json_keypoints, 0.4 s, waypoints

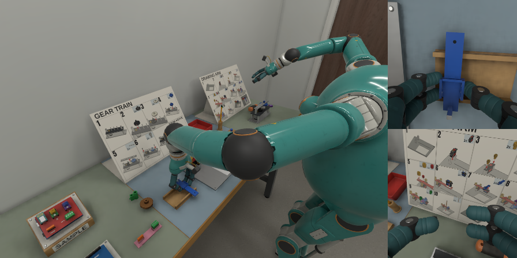R 527 -266 237, 72 27 -63, 36 -93 1, 30, tips 0 -24 129, 12 23 131, -12 23 131. L 425 451 26, -2 -7 -100, 0 100 -7, 24, tips 0 20 145, 12 -21 147, -12 -21 146. Base. Camera 38 826 589, 57 -65 -51, -76 -65 -2
{"right": {"points": [440.4, -299.1, 312.7, 518.4, -243.2, 236.3, 536.4, -289.7, 237.0], "thumb": [0.0, -23.8, 129.2], "index": [11.5, 23.3, 130.8], "middle": [-11.5, 23.0, 130.6]}, "left": {"points": [427.0, 459.6, 146.0, 425.1, 472.9, 24.8, 424.9, 429.0, 28.0], "thumb": [0.0, 20.3, 144.9], "index": [11.5, -20.8, 146.6], "middle": [-11.5, -20.9, 146.2]}, "base": [0.0, 0.0, 0.000]}

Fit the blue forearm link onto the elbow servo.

{"right": {"points": [440.3, -299.2, 312.8, 518.3, -243.3, 236.5, 536.3, -289.9, 237.1], "thumb": [0.0, -24.6, 129.6], "index": [11.5, 23.4, 130.8], "middle": [-11.5, 23.5, 130.4]}, "left": {"points": [430.5, 447.8, 192.5, 431.1, 453.0, 71.7, 419.8, 425.8, 74.1], "thumb": [0.0, -1.3, 136.1], "index": [11.5, -2.6, 140.5], "middle": [-11.5, -5.1, 140.5]}}
